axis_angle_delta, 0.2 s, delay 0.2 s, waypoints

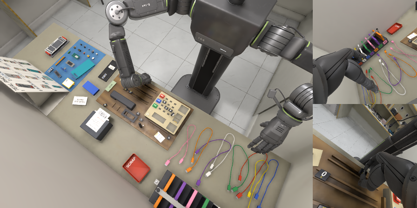R 381 -245 858, 0 -1 -100, -100 7 0, 5, tips 15 26 90, 15 50 92, 6 37 56, -8 34 51, -17 33 46. L 423 332 1129, 0 0 -100, -100 0 0, 81, tips 13 10 103, 18 -89 104, 3 -90 105, -11 -90 102, -24 -88 86. Base. Camera 711 111 1738, -28 -23 -93, -58 81 -3

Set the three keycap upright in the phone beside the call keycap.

right position: 1.4 3.0 2.9; rotation: 0.01 0.01 -1.00 38.2; gripper: 0.0; thumb: 0.0 0.4 -0.2; index: 0.0 -0.5 -0.2; middle: 0.0 0.1 -0.2; ring: 0.0 0.1 -0.2; little: 0.0 0.1 -0.1
left position: 0.1 0.0 0.0; rotation: 0.55 -0.83 0.10 0.1
base: -0.1 -0.1 0.0
